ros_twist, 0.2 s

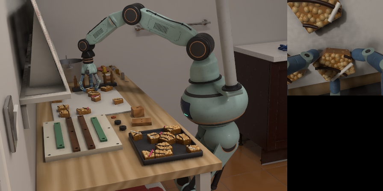R 518 -353 885, 0 0 -100, 79 -62 1, 58, tips 0 -37 146, 33 19 146, -32 18 146. Base. Camera 566 1704 1418, -16 -95 -28, -98 19 -6

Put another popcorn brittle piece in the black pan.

twist: {linear: {x: 0.000, y: 0.000, z: 0.007}, angular: {x: 0.00, y: 0.00, z: 0.00}}
gripper: {position: 0.052}
thumb: {thumb_x: 0.000, thumb_y: 0.005, thumb_z: 0.001}
index: {index_x: -0.007, index_y: -0.003, index_z: 0.000}
middle: {middle_x: 0.000, middle_y: 0.000, middle_z: 0.000}
cmd_vel: {linear: {x: 0.000, y: 0.000}, angular: {z: 0.00}}
